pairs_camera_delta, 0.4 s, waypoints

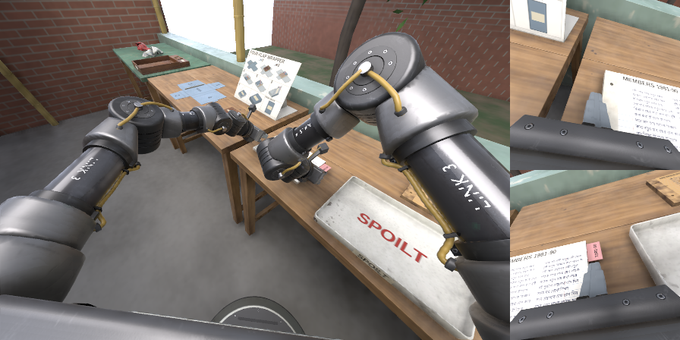R 230 2 632, 62 6 78, 63 55 -54, 0. L 45 -159 791, 62 6 79, 64 55 -54, 0. Base. Head 6 46. Camera 501, 0 -70 -72

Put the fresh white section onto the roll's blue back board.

R: position x=-6 y=+3 z=+14 rotation rx=+0.1 ry=-0.1 rz=+0.0 | L: position x=+6 y=+14 z=+4 rotation rx=+0.1 ry=+0.0 rz=-0.1 grip=+1 | base forward=+0 left=+0 turn_left=+0.0
